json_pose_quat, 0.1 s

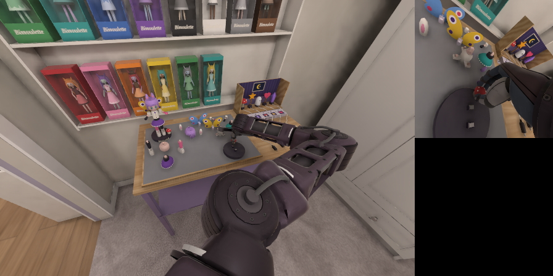R 150 -611 853, 0 -1 -100, 20 -98 1, 16, tips 13 24 104, 21 51 105, 4 53 104, -8 36 47, -18 35 42. Base. Head -68 43. Camera 79 -77 1350, 28 -67 -69, -93 -38 0
{"arm": {"position": [0.150, -0.611, 0.853], "rotation": [0.007, 0.995, 0.102, 0.001], "gripper": 0.016, "thumb": [0.013, 0.024, 0.104], "index": [0.021, 0.051, 0.105], "middle": [0.004, 0.053, 0.104], "ring": [-0.008, 0.036, 0.047], "little": [-0.018, 0.035, 0.042]}, "base": [0.000, 0.000, 0.000], "head": [-1.184, 0.756]}

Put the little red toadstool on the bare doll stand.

{"arm": {"position": [0.149, -0.611, 0.842], "rotation": [0.004, 0.995, 0.101, 0.000], "gripper": 0.001, "thumb": [0.016, 0.052, 0.092], "index": [0.018, 0.040, 0.101], "middle": [0.004, 0.038, 0.097], "little": [-0.018, 0.034, 0.043]}}
